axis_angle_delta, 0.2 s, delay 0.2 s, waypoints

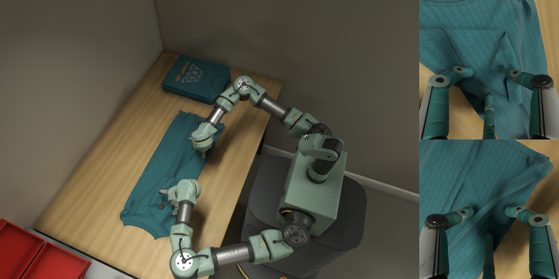R 533 -144 44, 20 -36 -91, -98 -3 -20, 65, tips 0 -40 146, 35 20 146, -35 20 146. L 555 172 37, 46 0 -89, 89 0 46, 65, tips 0 41 147, 35 -20 147, -35 -20 147. Base. Camera 184 553 1297, 22 -50 -84, -93 -37 -3

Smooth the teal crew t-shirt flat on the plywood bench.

right position: 0.0 0.0 -0.3; rotation: -0.96 -0.29 0.03 0.3; gripper: 6.5; thumb: 0.0 0.0 0.0; index: 0.0 0.0 0.0; middle: 0.0 0.0 0.0
left position: 0.0 0.0 -0.3; rotation: 0.09 -0.99 0.05 0.4; gripper: 6.5; thumb: 0.0 0.0 0.1; index: 0.0 0.0 0.1; middle: 0.0 0.0 0.0
base: 0.1 0.0 0.0
